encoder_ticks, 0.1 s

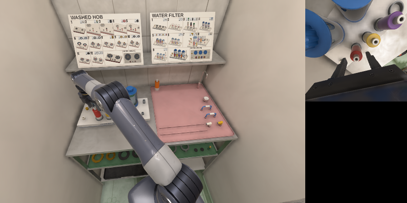R joints -21 64 33 0 83 68, 664 227 154, 0 0 -100, -73 -68 0, 60. Torso joints 509. Base. Camera 16 120 738, 64 -30 -70, -43 -90 0
1814,2777,2426,2049,2991,2816,60,509,0,0,2048

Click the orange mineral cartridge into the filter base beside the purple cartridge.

1814,2765,2399,2049,3029,2817,60,509,0,0,2048
